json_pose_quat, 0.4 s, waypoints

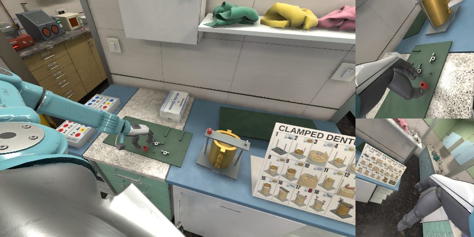R 251 -468 548, 0 0 -100, 100 1 0, 96, tips 15 -12 123, 21 106 124, 4 106 125. L 316 452 58, 0 0 -100, -98 17 0, 34, tips 15 -23 124, 24 -71 126, 6 -71 125. Base. Head 40 44. Camera 86 53 639, 55 46 -70, 64 -77 0
{"right": {"position": [0.251, -0.468, 0.548], "rotation": [0.000, -0.704, -0.710, 0.000], "gripper": 0.096, "thumb": [0.015, -0.012, 0.123], "index": [0.021, 0.106, 0.124], "middle": [0.004, 0.106, 0.125]}, "left": {"position": [0.316, 0.452, 0.058], "rotation": [0.000, 0.642, -0.766, 0.001], "gripper": 0.034, "thumb": [0.015, -0.023, 0.124], "index": [0.024, -0.071, 0.126], "middle": [0.006, -0.071, 0.125]}, "base": [0.000, 0.000, 0.000], "head": [0.699, 0.769]}

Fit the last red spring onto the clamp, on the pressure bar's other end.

{"left": {"position": [0.317, 0.451, 0.027], "rotation": [0.000, 0.646, -0.764, -0.004], "index": [0.024, -0.072, 0.126]}}
